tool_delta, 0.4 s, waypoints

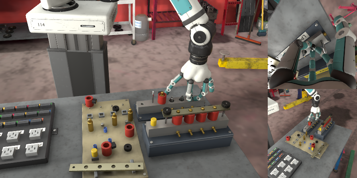R 223 559 746, 0 100 0, 11 0 -99, 18, tips 0 -16 147, 89 -29 145, 10 14 146, -10 14 147, -89 -29 145. Camera 1477, 0 58 82, 100 -1 0

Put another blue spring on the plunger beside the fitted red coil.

R500501483500500501499t500499500i512496494m499499500r500500500l487496493
